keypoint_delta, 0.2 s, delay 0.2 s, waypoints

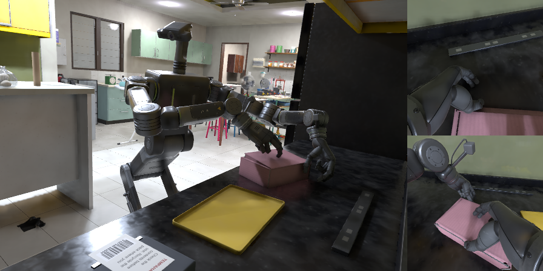R 274 275 1015, 43 82 37, 68 -3 -73, 70, tips 15 4 124, 24 89 125, 6 90 125, -10 40 66, -21 39 59. L 423 331 936, -51 82 -25, -78 -32 54, 40, tips 15 -19 124, 24 -75 125, 7 -74 125, -10 -40 66, -21 -39 60. Base. Camera 371, 2 23 97, 100 -8 0

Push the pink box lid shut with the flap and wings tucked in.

R493497509500499498493503504t500500500i500500500m496493500r499499500l500500500 L499500500497498502504501497t500500500i500501500m500501500r500500499l500500500 B500500500
